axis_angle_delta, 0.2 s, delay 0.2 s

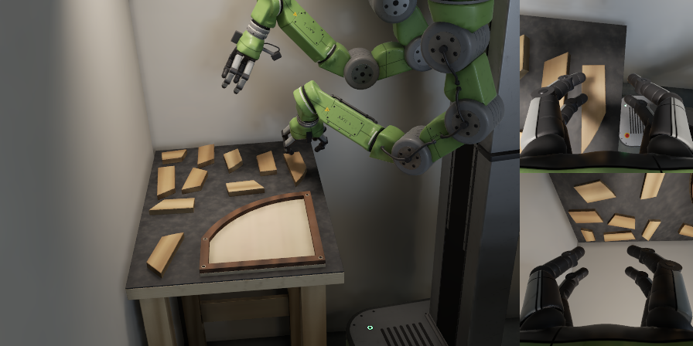R 523 -261 277, 52 -5 -85, 10 100 0, 60, tips 18 -38 147, 18 38 147, -18 38 147, -18 -38 147. L 332 -219 72, -3 -59 -81, -100 4 1, 60, tips 18 38 147, 18 -38 147, -18 -38 147, -18 38 147. Base. Camera 665 1409 910, -11 -87 -49, -99 16 -6

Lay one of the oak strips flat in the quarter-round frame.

right position: -0.3 0.2 0.2; rotation: -0.26 -0.96 -0.04 0.2; gripper: 6.1; thumb: 0.0 0.0 0.0; index: 0.0 0.0 0.0; middle: 0.0 0.0 0.0; ring: 0.0 0.0 0.0
left position: -0.2 0.2 0.1; rotation: -0.53 -0.85 0.05 0.2; gripper: 6.1; thumb: 0.0 0.0 0.0; index: 0.0 0.0 0.0; middle: 0.0 0.0 0.0; ring: 0.0 0.0 0.0
base: 2.0 -1.8 2.9
